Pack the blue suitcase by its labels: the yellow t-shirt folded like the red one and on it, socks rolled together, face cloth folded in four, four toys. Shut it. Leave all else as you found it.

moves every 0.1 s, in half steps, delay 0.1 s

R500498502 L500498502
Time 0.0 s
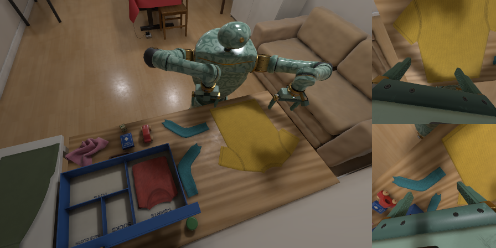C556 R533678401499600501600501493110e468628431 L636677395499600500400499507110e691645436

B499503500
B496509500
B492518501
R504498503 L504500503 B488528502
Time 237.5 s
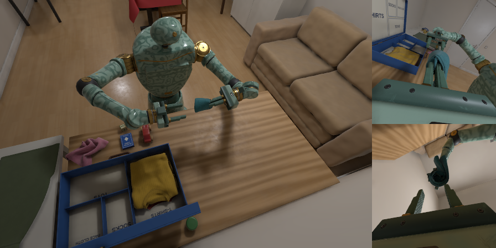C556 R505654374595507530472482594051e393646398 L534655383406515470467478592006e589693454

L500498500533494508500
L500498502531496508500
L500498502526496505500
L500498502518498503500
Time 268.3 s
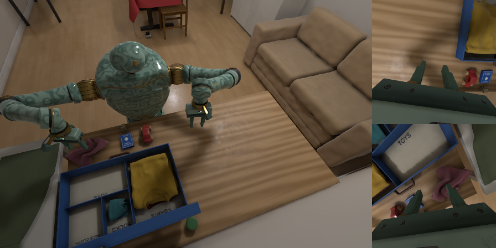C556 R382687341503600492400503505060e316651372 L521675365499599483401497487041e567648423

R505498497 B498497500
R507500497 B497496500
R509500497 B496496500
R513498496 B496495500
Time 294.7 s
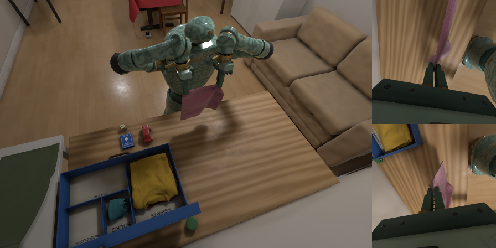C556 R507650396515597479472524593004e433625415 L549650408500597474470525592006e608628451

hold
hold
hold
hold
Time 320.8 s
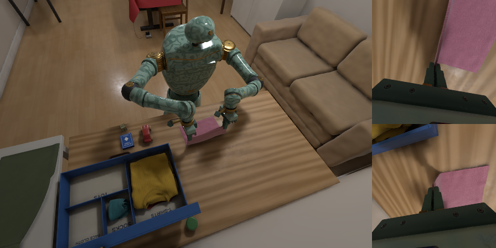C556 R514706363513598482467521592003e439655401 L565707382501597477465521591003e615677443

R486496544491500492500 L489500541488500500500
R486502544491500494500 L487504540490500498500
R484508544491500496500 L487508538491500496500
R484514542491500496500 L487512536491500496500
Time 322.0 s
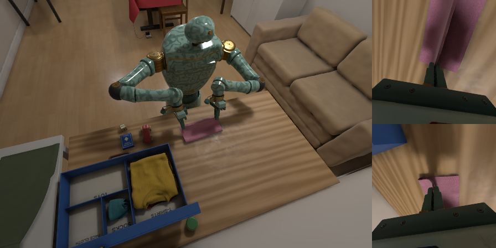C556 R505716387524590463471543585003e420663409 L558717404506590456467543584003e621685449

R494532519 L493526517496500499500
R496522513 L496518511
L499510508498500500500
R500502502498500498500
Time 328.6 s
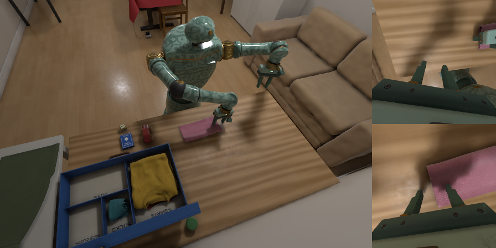C556 R561726404487599495407486467057e498656407 L622677436497598483400497505038e654656502

hold
R500504500
R500504500
R498504502500500500495
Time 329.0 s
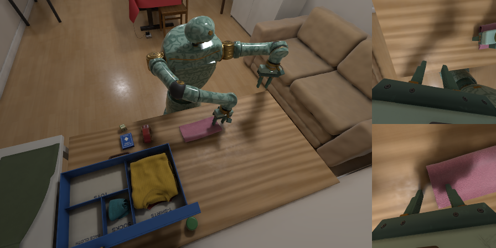C556 R561728404487599495407486467057e498656406 L622677436497598483400497505038e654656502

R496504501
R494504499500500502494
R492504499
R490502498500500500494
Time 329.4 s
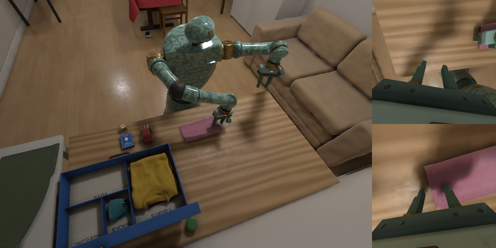C556 R561728404487599495407486467047e498657406 L622677436497598483400497505038e654656502

R489502496
R492502497500500502496
R494502499
R494502499500500500495
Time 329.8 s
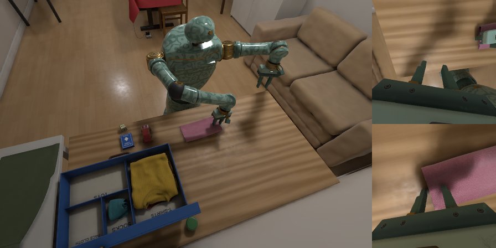C556 R559728403487599496407486467037e497657406 L622677436497598483400497505038e654656502

R492502499
R492502499500500500494
R492502499
R492502499500500500495
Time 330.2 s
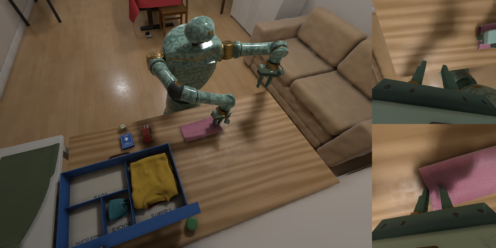C556 R558728403487599496407486467026e496656405 L622677436497598483400497505038e654656502

R492502499
R494504499
hold
R496502499500500500492
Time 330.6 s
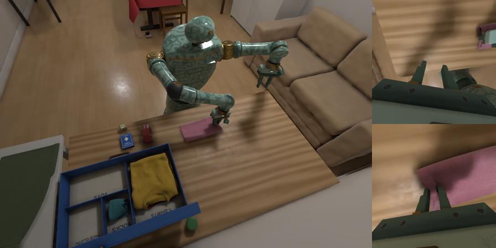C556 R557728403487599496407486467021e495656405 L622677436497598483400497505038e654656502

hold
R500504500500500500495
hold
R500506500500500500496
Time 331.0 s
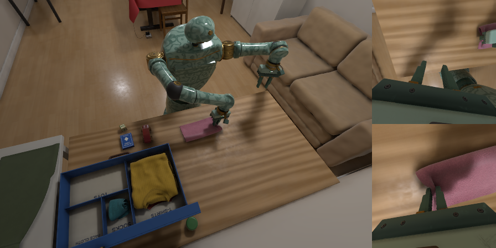C556 R557728402486599495407486467011e494656405 L622677436497598483400497505038e654656502

R500504500
R500504500500498498496
hold
R500504500500500500500
hold
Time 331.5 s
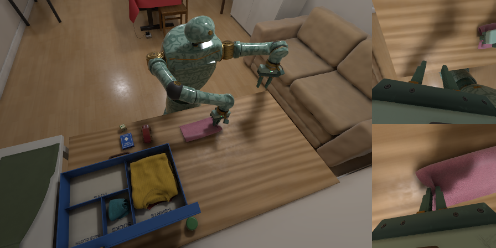C556 R557728402487599495407486467009e494656405 L622677436497598483400497505038e654656502

hold
R498494500501500496500
R494482499
R491466496501498494500
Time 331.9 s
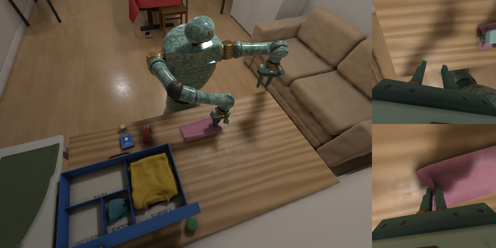C556 R557728402487599495407486467009e494656405 L622677436497598483400497505038e654656502

R488456498501498492500
R485454495503500492500
R481456494503500492500
R477460492504500491500
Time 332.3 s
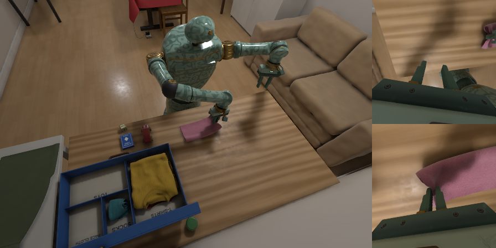C556 R554720401492600497406491466009e488651403 L622677436497598482400497505038e654656502

R473462493504500491500
R471464491504500491500
R467468490504500489500
R465474490505500485500
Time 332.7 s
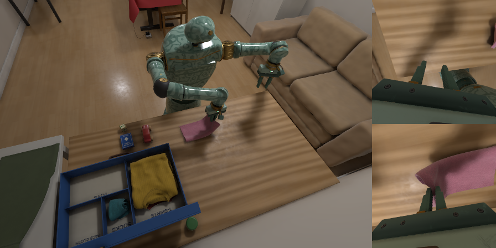C556 R549712400499600499406498466009e478648401 L622677436496598483400497505038e654656502

R462478487508500481500
R462482487508500481500
R460484487508500481500
R460488487508500481500
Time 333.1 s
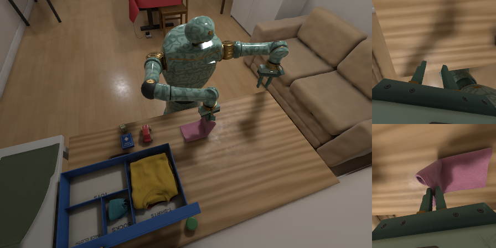C556 R542707397511599504407512466009e463649399 L622677436496598483400497505038e654656502

R457494488508500481500
R458500486506500479500
R460504487508500479500
R459508489508500479500
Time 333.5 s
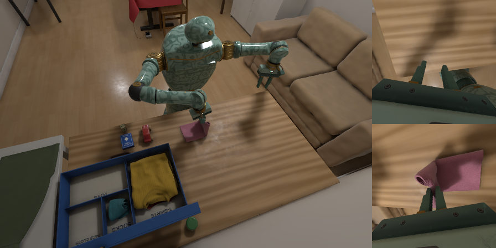C556 R534706394524597508409525467009e447654399 L622677436496598483400497505038e654656502

R463514489508500479500
R471514493505500483500
R479510494504500489500
hold
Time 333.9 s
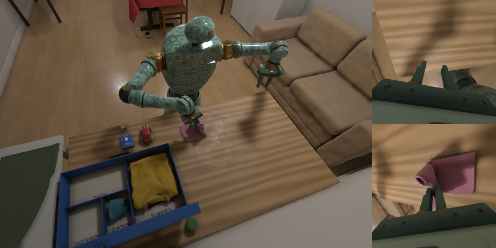C556 R526708391540591514415542469009e434661402 L622677436497598483400497505038e654656502

R496500499
hold
hold
hold
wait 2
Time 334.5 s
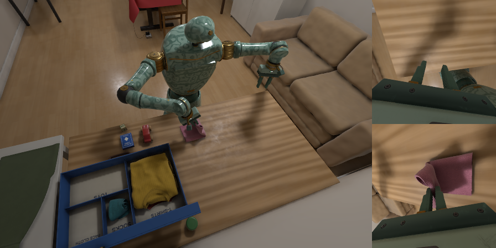C556 R524709391542590515416544469009e432663403 L622677436497598483400497505038e654656502

R494502499501500496500
R486506498503500492500
R479512494504500489500
R473516493504500489500
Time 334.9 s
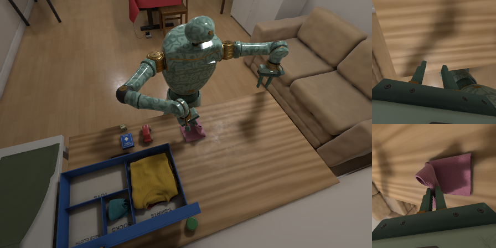C556 R523710390545588516417548470009e430664404 L622677436497598483400497505038e654656502

R473516491504502487500
R475518493505502485500
R477522494505500485500
R479524494504500487497
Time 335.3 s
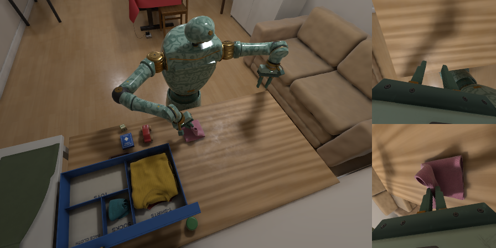C556 R517714388554582519423557472009e423669407 L622677436497598483400497505038e654656502

R481526494504500487497
R483528495504500487497
R488522498504500489500
R492514499503500492497
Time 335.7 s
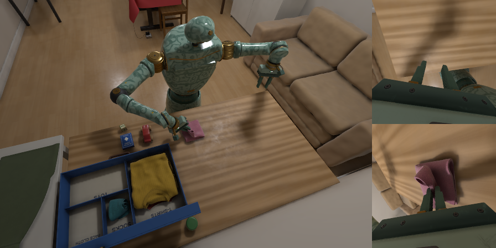C556 R514719387561576522429565474008e418674411 L622677436497598483400497505038e654656502

R496506499
hold
hold
R496500501
R492502499500500498500
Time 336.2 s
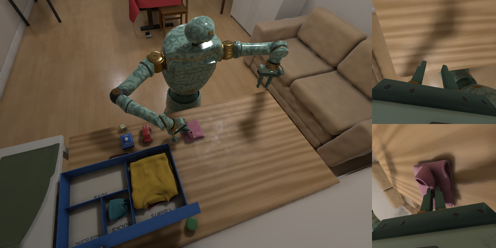C556 R513721387563574523430567475007e417676412 L622677436497598483400497505038e654656502

R486504498501500496500
R483504495501500496500
R485502495501500496500
R490502498
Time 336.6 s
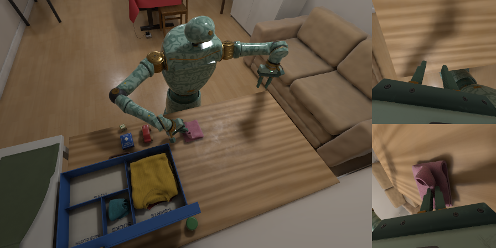C556 R511721386564573523431568475007e415677413 L622677436497598483400497505038e654656502

hold
hold
hold
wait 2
R498498500500500500507
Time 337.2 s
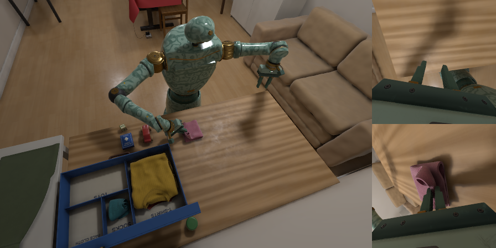C556 R509722385565572523432569476007e414677414 L622677436497598483400497505038e654656502

R496496499
R492494499500500500509
R492494499
R486488498498500502508
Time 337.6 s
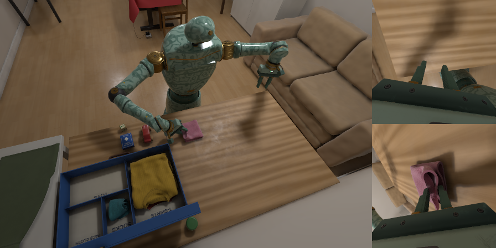C556 R508721385565572523432569476023e414677414 L622677436497598483400497505038e654656502

R479482494497500508500
R477476494496500511507
R479474494495500515500
R482476497494500519505
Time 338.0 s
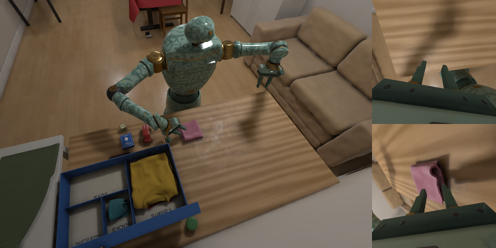C556 R504718384561576521428565474038e413674415 L622677436497598483400497505038e654656502

R486478498492500521500
R490478498492500523505
R492480501491500525500
R494484501494500523500
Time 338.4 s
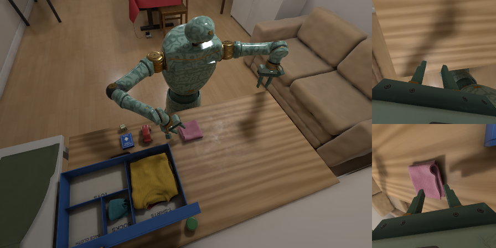C556 R502713383548586517419551471048e414669413 L622677436497598483400497505038e654656502

R496488499495500517500
R498492500496500509500
hold
hold
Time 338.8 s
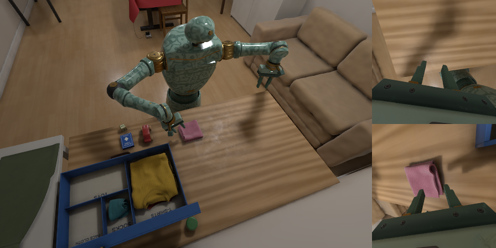C556 R501711383539591513414541469048e417665411 L622677436497598483400497505038e654656502

hold
R503508505499500504505
R505520507499500508512
R506532509496500511500e514496490
R508540510496500513503
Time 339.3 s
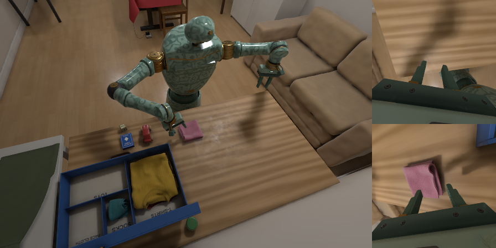C556 R501712383537592513413539469060e418665411 L622677436497598483400497505038e654656502

R511542508496500513500
R511542508496500509500
R509534506
R508522503
